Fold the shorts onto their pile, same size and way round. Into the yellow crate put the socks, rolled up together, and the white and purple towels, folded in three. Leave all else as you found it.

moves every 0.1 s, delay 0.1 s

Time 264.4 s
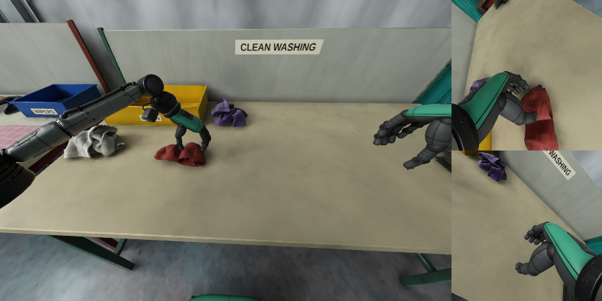C543 R598556311500600500495500600059t515510624i521584626m504584626r488585622l472587609e628510207 L472586349487599499402487487058t515489624i521417626m504417626r488416622l473414609e406544283 E503532

L508502501499500504500
L507502501499500507500
L507503501500500510500
L507504500499500511500
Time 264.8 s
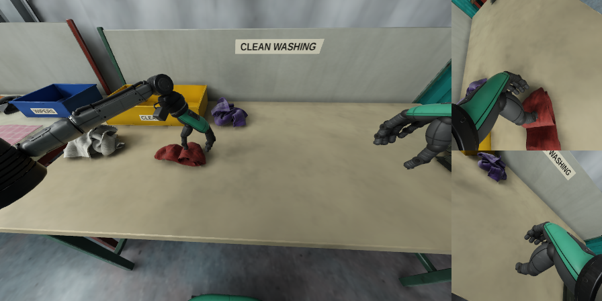C543 R598555311500600500495500600059t515510624i521584626m504584626r488585622l472587609e628510207 L476587349481598497403480487058t515489624i521417626m504417626r488416622l473414609e410543286 E503532

L507503500499500511500
L505505500499500512500
L505504501499500512500
L504506501499500511500
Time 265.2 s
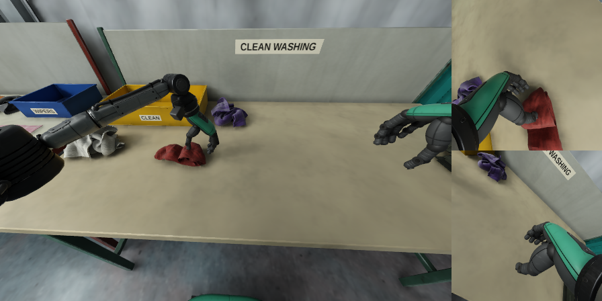C543 R598556311500600500495500600059t515510624i521584626m504584626r488585622l472587609e628510207 L478588349465594496407465488058t515489624i521417626m504417626r488416622l473414609e417541290 E503532

L503506500499500510500
L501508500499500507500
L500508500500500504500
L499508499
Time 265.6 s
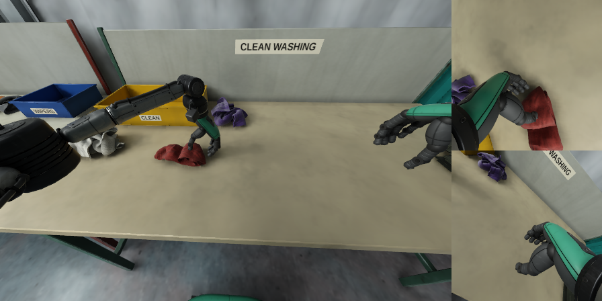C543 R598556311500600500495500600059t515510624i521584626m504584626r488585622l472587609e628510207 L479591349453588494413452488058t515489624i521417626m504417626r488416622l473414609e423540292 E503532

L499506499500500501500
hold
L500501500
hold
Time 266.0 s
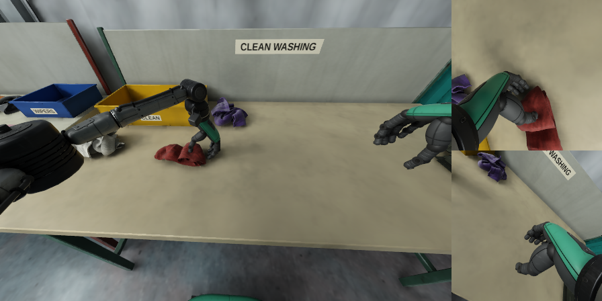C543 R598555311500600500495500600059t515510624i521584626m504584626r488585622l472587609e628510207 L478593349451587494414450488058t515489624i521417626m504417626r488416622l473414609e424541293 E503532

hold
L499499500500500501500t500495500i500505500m500505500r500505500l500506500
L498499500500500502500
L498499500500500502500i500505500m500505500r500505500l500506500
L498499499500500502500t500496500i500505500m500506500r500505500l500506500
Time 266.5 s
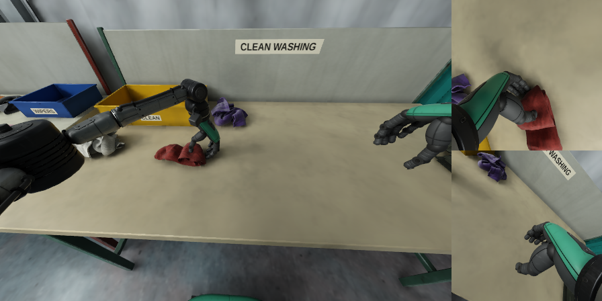C543 R598556311500600500495500600059t515510624i521584626m504584626r488585622l472587609e628510207 L478593349449586494415449488050t515485624i521421626m504421626r488420622l473420609e424541293 E503532

L498499499500500502500t500496500i500505500m500506500r500505500l500506500
L498499499499501502500t500496500i500506500m500506500r500505500l500506500
L498499500499501503500t500496500i500506500m500506500r500505500l500505500
L498499500500500503500t500496500i500506500m500506500r500505500l500505500
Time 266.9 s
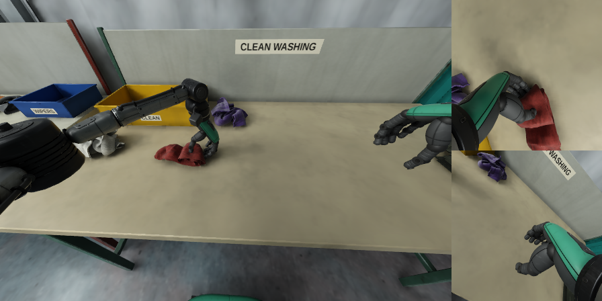C543 R598555311500600500495500600059t515510624i521584626m504584626r488585622l472587609e628510207 L477593349447584493416446490039t515481624i521427626m504428626r488426622l472427609e425540293 E503532

L498499500t500496500i500506500m500506500r500505500l500505500
L498499499500500502500t500495500i500506500m500506500r500505500l500505500
L498499500499500502500t500495500i500506500m500506500r500505500l500505500
L498499500500500503500t500495500i500506500m500506500r500505500l500505500
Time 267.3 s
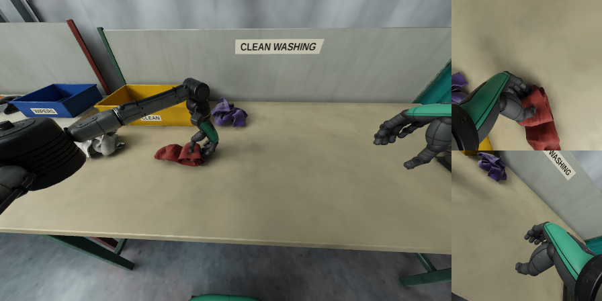C543 R598555311500600500495500600059t515510624i521584626m504584626r488585622l472587609e628510207 L476593349444583493418444490026t515476625i521435626m504435626r488432622l472433609e425540293 E503532

L498499500t500495500i500506500m500506500r500505500l500505500
L498499499500500502500t500495500i500506500m500506500r500505500l500505500
L497499499499500502500t500495500i500507500m500506500r500505500l500505500
L497499500499500503500t500494500i500507500m500506500r500505500l500505500
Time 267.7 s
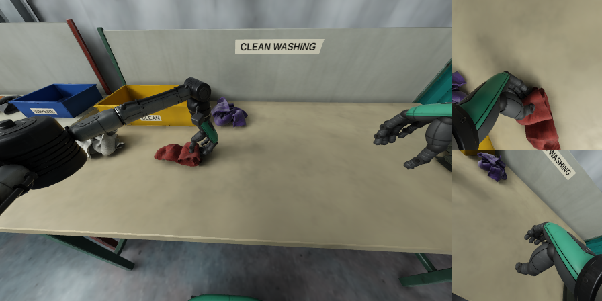C543 R598556311500600500495500600059t515510624i521584626m504584626r488585622l472587609e628510207 L475592349442581493420441489014t515471625i521442626m504442626r488439622l472439609e426539293 E503532

L498499500500500503500t500494499i500507499m500507499r500505500l500505500
L499498500500500502500t500493500i500508499m500507499r500505500l500505500
L499498499500500502500t500493499i500508498m500507499r500505500l501505500
L498499499500500502500i499504499m500503499r500508500l501506500
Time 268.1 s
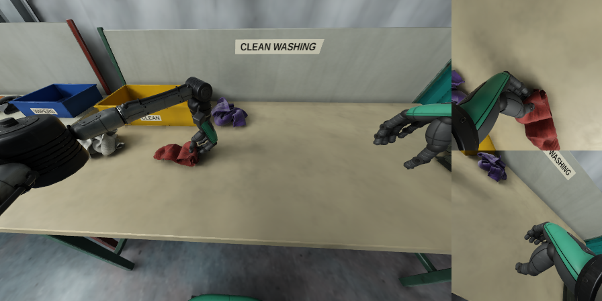C543 R598556311500600500495500600059t515510624i521584626m504584626r488585622l472587609e628510207 L474592349439579492422438490006t515469626i522447626m504448627r488445622l472445609e427539294 E503532

L498499499500500503500t501487496i499507497m500505497r500508500
L498499500t501482495i499510497m501506497l500503500e502495501
Li499509497
L499500500t501481495
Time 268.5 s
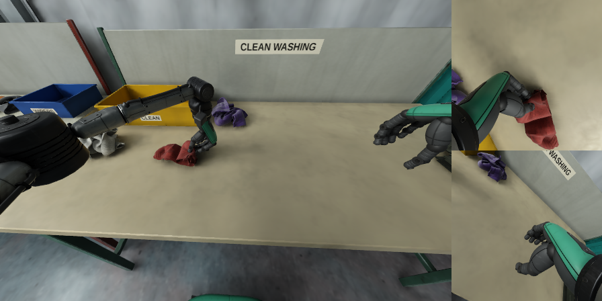C543 R598556311500600500495500600059t515510624i521584626m504584626r488585622l472587609e628510207 L473592349436577492424436490005t515469626i522449626m504449626r487452622l472451609e428538294 E503532

Lm500506497
hold
hold
L498498500500500498500
L496496500500500496500i499510496
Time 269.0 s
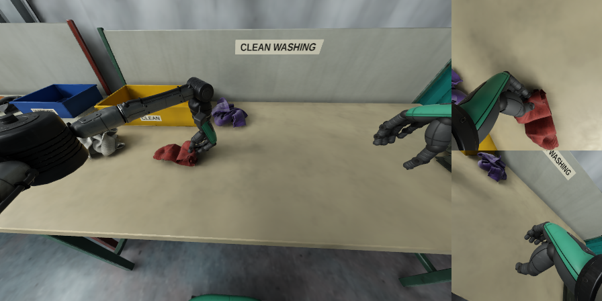C543 R598556311500600500495500600059t515510624i521584626m504584626r488585622l472587609e628510207 L473592349437577492424436490004t515468626i521448626m504449627r487453622l472451609e427538294 E503532

L494494500501500493500
L493493500501500491500
L491492501501500489500
L490492501501500488500
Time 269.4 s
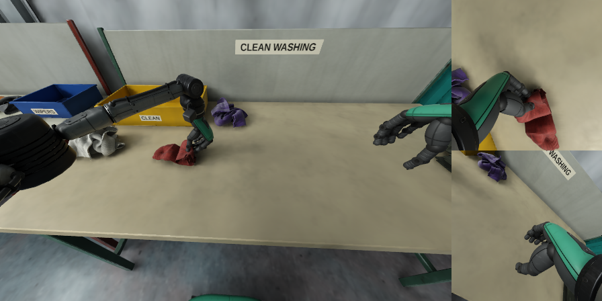C543 R598556311500600500495500600059t515510624i521584626m504584626r488585622l472587609e628510207 L471589349445583493418445489004t515468626i522448626m504449627r487453622l472451609e422538292 E503532

L490492501502500487500
L490493501501500487500
L490493501501500488500
L489494501501500488500
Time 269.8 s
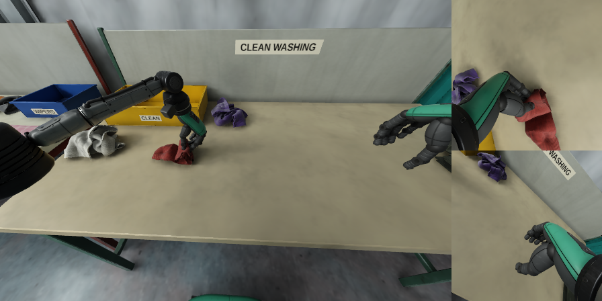C543 R598556311500600500495500600059t515510624i521584626m504584626r488585622l472587609e628510207 L468587350461592495409460488004t515468626i522448626m504449627r487453622l472451609e414540288 E503532

L489493500501500487500
L490494500501500487500
L490494500502500487500
L490495500502500487500
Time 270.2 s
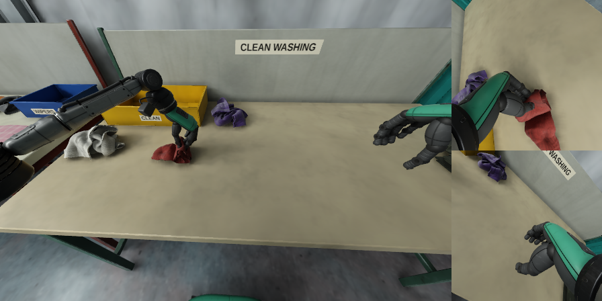C543 R598556311500600500495500600059t515510624i521584626m504584626r488585622l472587609e628510207 L464585350477597497403477488004t515467626i522448626m504449627r487453622l472451609e407542284 E503532

L490496500501500487500
L489497501501500488500
L489498501501500488500e487503488
L489499501501499487500
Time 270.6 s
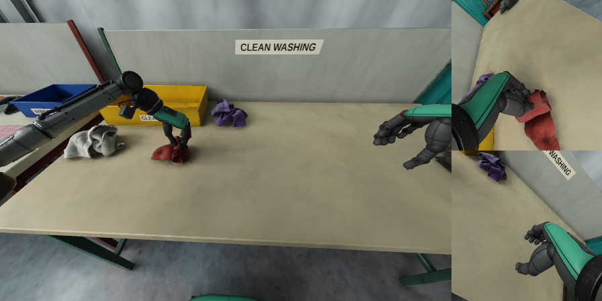C543 R598556311500600500495500600059t515510624i521584626m504584626r488585622l472587609e628510207 L461583350495600500401495487004t515467626i522448626m504449627r487453622l472451609e401544279 E503532

L489500500501499487500
L489500500501499487500
L488500500502500487500
L489501500502500487500
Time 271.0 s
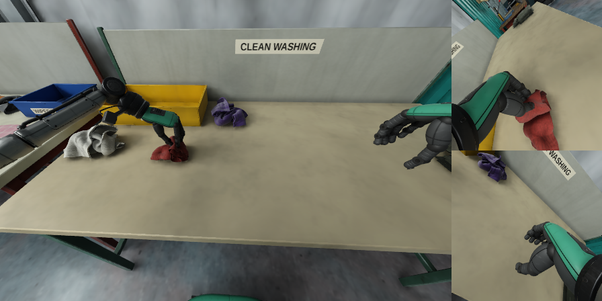C543 R598555311500600500495500600059t515510624i521584626m504584626r488585622l472587609e628510207 L457583350513599502402513486004t515467626i522448626m504449627r487453622l472451609e396546274 E503532

L488501501501499487500
L488501501501499487500
L488501501502499487500
L488502500502500488500
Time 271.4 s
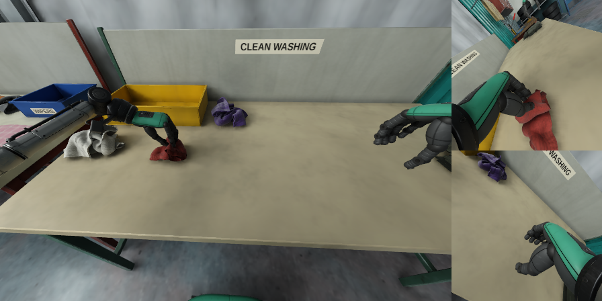C543 R598555311500600500495500600059t515510624i521584626m504584626r488585622l472587609e628510207 L453583351531595505406531486004t515467626i522448626m504449627r487453622l472451609e394550269 E503532

L488503500501500488500
L488504500501499487500
L488506500502499487500
L488508501502499487500
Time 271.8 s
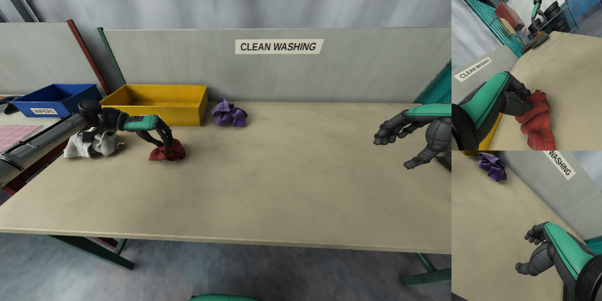C543 R598556311500600500495500600059t515510624i521584626m504584626r488585622l472587609e628510207 L448584351547588508413548486004t515467626i522448626m504449627r487453622l472451609e392553266 E503532

L488510501502499487500
L489511500501499488500
L489511500501499490500
L490511500501499492500
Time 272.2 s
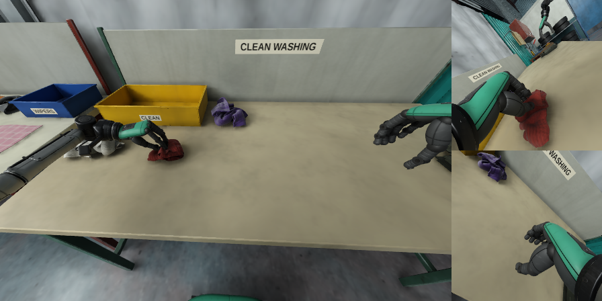C543 R598555311500600500495500600059t515510624i521584626m504584626r488585622l472587609e628510207 L444588351561578511423562487004t515467626i522448626m504449627r487453622l472451609e393558264 E503532

L491512500501499495500
L493512500501499497500
L495509500500499497500
L497507500e505508500
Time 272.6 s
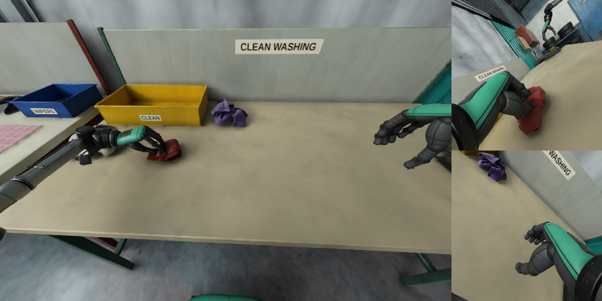C543 R598555311500600500495500600059t515510624i521584626m504584626r488585622l472587609e628510207 L441592351567573513428568487004t515467626i522448626m504449627r487453622l472451609e395562264 E503532

L498505500500500499500
hold
hold
hold
L499500500499500503500t501490497i499504499m500499499r499493502l497494502
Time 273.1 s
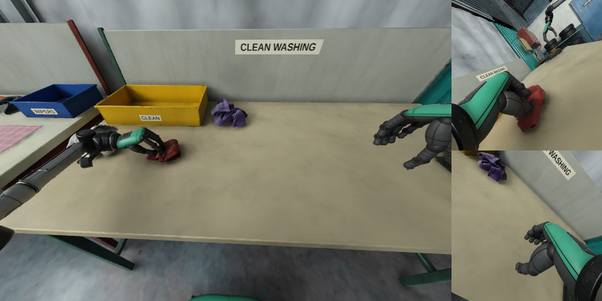C543 R598556311500600500495500600059t515510624i521584626m504584626r488585622l472587609e628510207 L440594351568572513429569487004t515467626i522448626m504449627r487453622l472451609e396564264 E503532

L498500499499500506500t499518502i501476503m499471503r497465504l492473502
L498499499499500507500t497547495i501446496m500439494r498437495l494444491
L499498499499500507500t497557490i500434487m501441490r498437488l503444484
L498499499499500507500t497552485i499454487m502461488r502460487l505463484
